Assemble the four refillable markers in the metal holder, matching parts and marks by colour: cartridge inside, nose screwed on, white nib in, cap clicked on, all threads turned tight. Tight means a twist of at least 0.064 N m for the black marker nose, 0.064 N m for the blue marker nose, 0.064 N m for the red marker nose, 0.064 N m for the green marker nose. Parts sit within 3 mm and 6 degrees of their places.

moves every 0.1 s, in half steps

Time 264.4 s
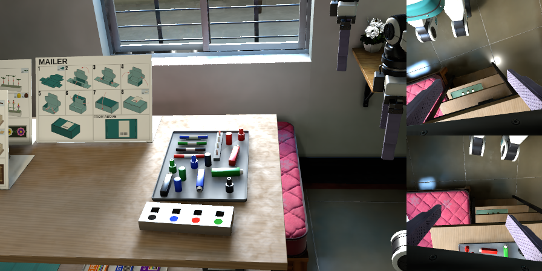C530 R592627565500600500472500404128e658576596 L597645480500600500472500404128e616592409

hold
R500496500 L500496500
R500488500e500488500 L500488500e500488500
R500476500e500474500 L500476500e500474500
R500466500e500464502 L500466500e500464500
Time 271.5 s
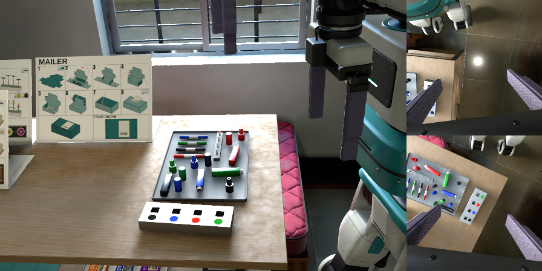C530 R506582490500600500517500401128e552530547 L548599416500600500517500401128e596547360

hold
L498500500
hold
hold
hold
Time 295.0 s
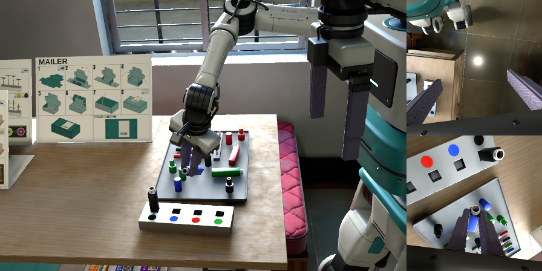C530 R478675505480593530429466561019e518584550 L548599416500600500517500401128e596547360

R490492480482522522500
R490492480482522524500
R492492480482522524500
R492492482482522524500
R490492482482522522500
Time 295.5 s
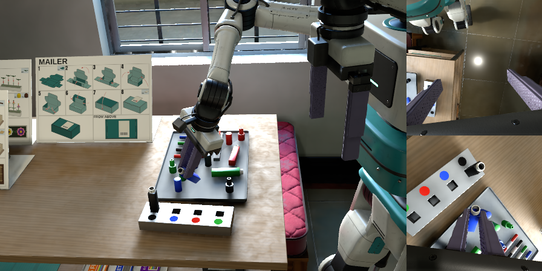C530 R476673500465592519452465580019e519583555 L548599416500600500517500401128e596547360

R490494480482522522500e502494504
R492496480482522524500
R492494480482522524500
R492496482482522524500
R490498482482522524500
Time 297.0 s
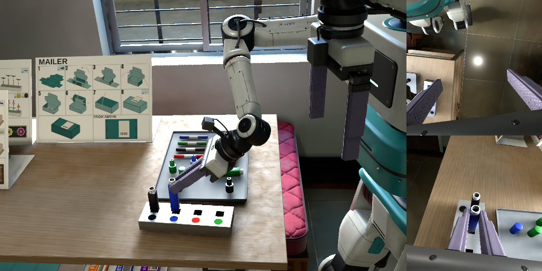C530 R469673486424564512516500599019e516596545 L548599416500600500517500401128e596547360

hold
R500502500
R500506500
R500510500500500498500
R500510500
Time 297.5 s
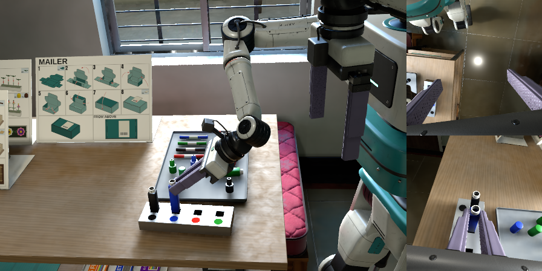C530 R469675486425565512516500599019e516597545 L548599416500600500517500401128e596547360

R502510500
R502510500e500502494
R500510500e500500492 Le500500500
R500510500
R500510500
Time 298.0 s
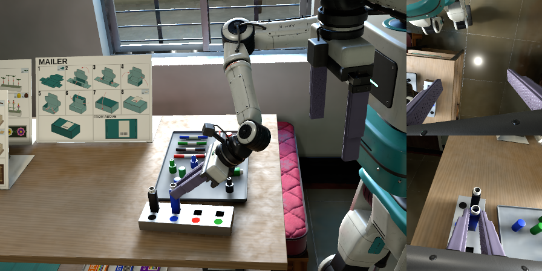C530 R470678486425565512516500599019e516598543 L548599416500600500517500401128e596547360

R500508502
R500510502
R500512500
R500512500
R500510500502500500500
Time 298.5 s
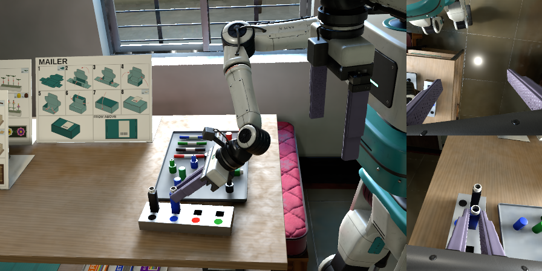C530 R469681486425565512516500599019e516600543 L548599416500600500517500401128e596547360

R500508500
R500506500
hold
hold
R500502500500500500513
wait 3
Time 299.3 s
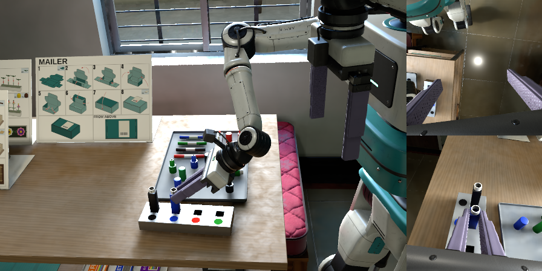C530 R470681486425564512516500599019e516601543 L548599416500600500517500401128e596547360

hold
hold
R500482500
R500452500
R504438508494504496500
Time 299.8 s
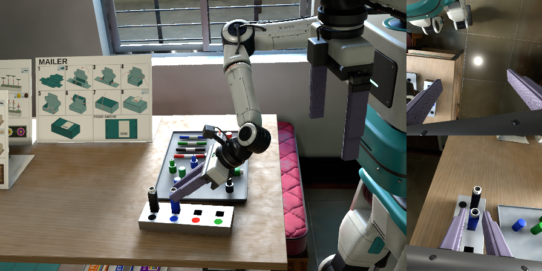C530 R470677486425565512516500599032e516598544 L548599416500600500517500401128e596547360

R514446524486512490500
R519462536480518486500e509470552
R523478542478522486500
R525488542476522484500
R525492542474522484500
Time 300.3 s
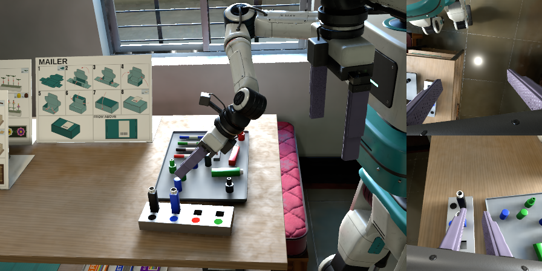C530 R475667495436576511532514594032e519592559 L548599416500600500517500401128e596547360

R523494542476522484503
R523498542476522484500
R523500542476522484500
R525500542476522484500
R525500544476522484500
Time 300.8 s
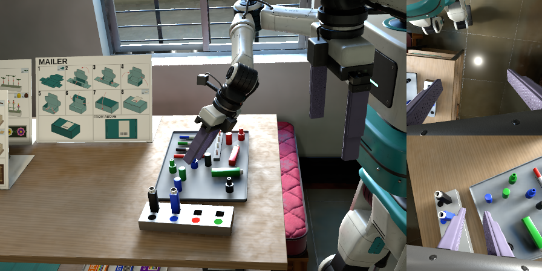C530 R482666507450586504554528579035e527593577 L548599416500600500517500401128e596547360

R525502542476522484500
R523504542476522484500
R525504542476522484500
R525504542474522484500e555502555
R525506542474522484500e559500553
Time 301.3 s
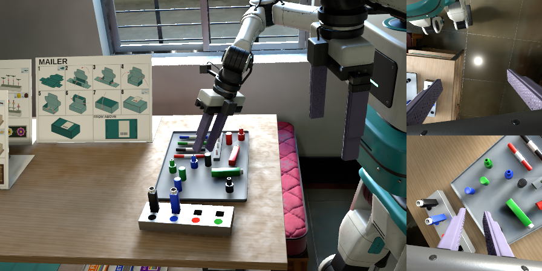C530 R489667519463593491574535558035e540594594 L548599416500600500517500401128e596547360

R523506542476522484500
R525508542476522484500
R525508544476522484500
R525510544476522484500
R523510542476522484500
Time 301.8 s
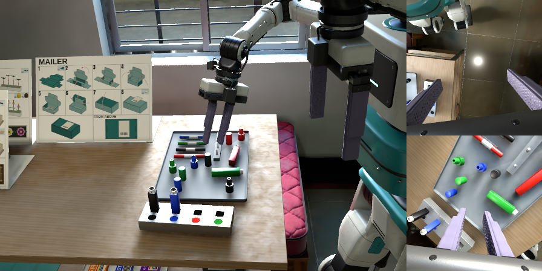C530 R495669531474594476589533532035e558596606 L548599416500600500517500401128e596547360

R525512542474522484500
R525514542474522484500
R525514544476522484500
R525516544476520484500
R525518542476520484500
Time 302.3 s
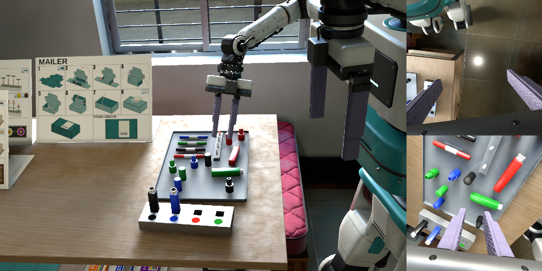C530 R502673543482589458597523506035e575597613 L548599416500600500517500401128e596547360

R525522542476522484500
R523524542476522484500
R523530542476522484500
R523536540476520486500
R521542534480518488500
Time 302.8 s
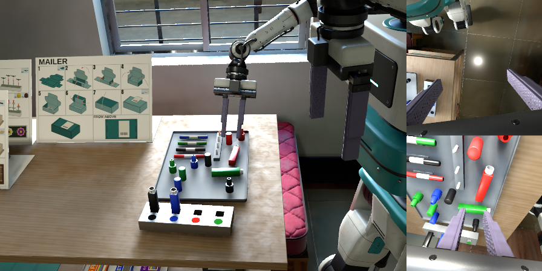C530 R509680554485580442598506482035e585596614 L548599416500600500517500401128e596547360

R516546524486512490500
R508536512492506494500
R502518504
hold
hold
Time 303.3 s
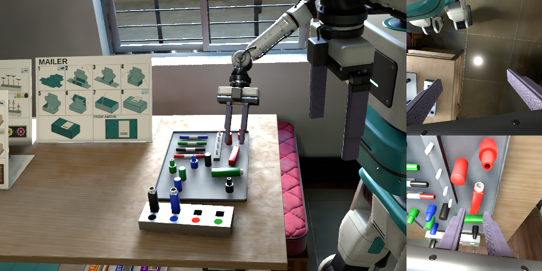C530 R511688558485576437597500476035e583596614 L548599416500600500517500401128e596547360

hold
R500516498502500500500
R502534498502500502500
R502538498
R500532500
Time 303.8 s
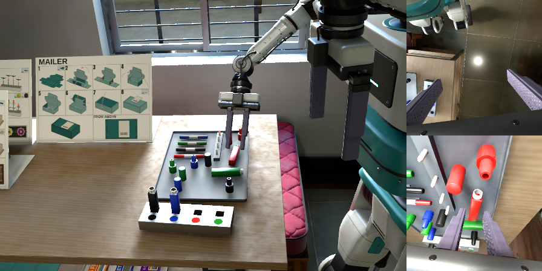C530 R511693557484577438597501476035e581597614 L548599416500600500517500401128e596547360

R500526500
R500518500
hold
hold
R500500500500500500465
hold
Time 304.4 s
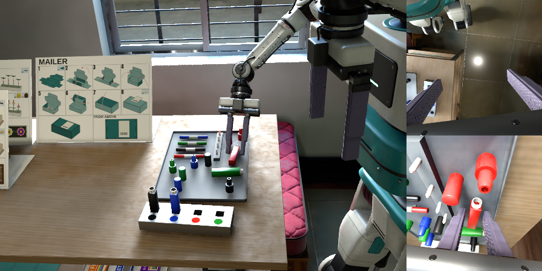C530 R511697557484577438597501476035e578598613 L548599416500600500517500401128e596547360

hold
hold
hold
hold
hold
hold
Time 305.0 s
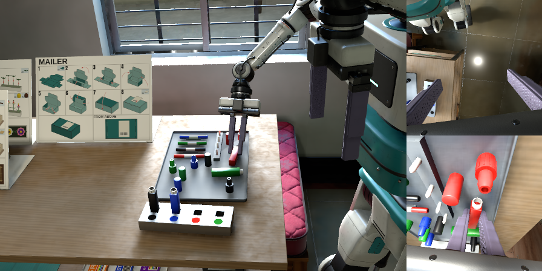C530 R511698557484577438597501476019e578598613 L548599416500600500517500401128e596547360

R498468496502498500500
R496440490506494504500
R492436476514488508500
R487448462520482512500
R481460456524478516500
